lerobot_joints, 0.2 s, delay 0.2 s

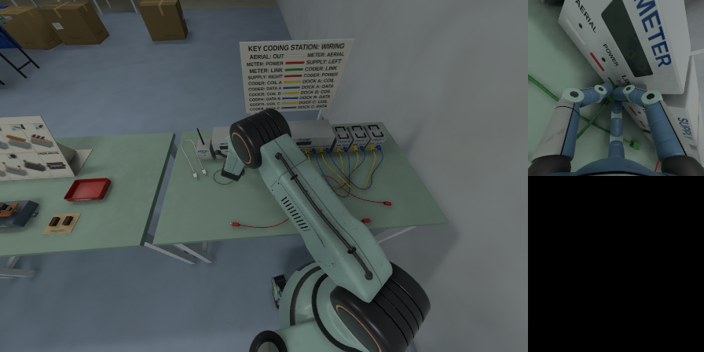R joints -26 60 91 51 -37 37, 661 216 52, 80 -10 -60, 17 -91 38, 6, tips 0 -14 145, 3 2 141, -13 9 146. Torso joints 307. Base. Head -11 56. Camera 39 196 767, 54 -11 -83, -19 -98 0
{"j1.pos": -26.1, "j2.pos": 59.8, "j3.pos": 91.1, "j4.pos": 50.6, "j5.pos": -36.6, "j6.pos": 36.5, "grip.pos": 4, "thumb_x.pos": 0.0, "thumb_y.pos": -13.7, "thumb_z.pos": 145.5, "index_x.pos": 2.9, "index_y.pos": 1.6, "index_z.pos": 140.9, "middle_x.pos": -13.4, "middle_y.pos": 9.0, "middle_z.pos": 145.6, "t1.pos": 307.3, "forward.pos": 0.0, "left.pos": 0.0, "turn_left.pos": 0.0, "pan.pos": -11.2, "tilt.pos": 56.3}

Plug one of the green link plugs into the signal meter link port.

{"j1.pos": -25.5, "j2.pos": 60.6, "j3.pos": 88.9, "j4.pos": 51.3, "j5.pos": -35.6, "j6.pos": 35.0, "grip.pos": 11, "thumb_x.pos": -1.0, "thumb_y.pos": 10.4, "thumb_z.pos": 129.4, "index_x.pos": -14.6, "index_y.pos": -8.4, "index_z.pos": 125.8, "middle_x.pos": 14.7, "middle_y.pos": -13.0, "middle_z.pos": 121.5, "t1.pos": 307.3, "forward.pos": 0.1, "left.pos": 0.0, "turn_left.pos": 0.0, "pan.pos": -11.2, "tilt.pos": 56.3}
